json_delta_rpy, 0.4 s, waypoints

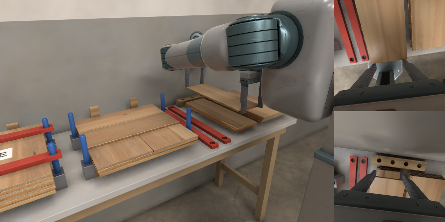R 748 -114 138, 4 -1 -100, -1 -100 1, 95. L 325 -110 134, -4 0 -100, -1 -100 0, 96. Base. Camera -298 681 524, 80 -46 -39, -51 -86 -2

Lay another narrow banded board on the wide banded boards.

{"right": {"position": {"x": -0.7, "y": 9.6, "z": 54.2}, "rotation": {"roll": -0.2, "pitch": 2.4, "yaw": -8.5}}, "left": {"position": {"x": 31.8, "y": 79.3, "z": 58.7}, "rotation": {"roll": -0.1, "pitch": -2.5, "yaw": -8.5}}, "base": {"forward": -0.1, "left": -0.2, "turn_left": 0.0}}
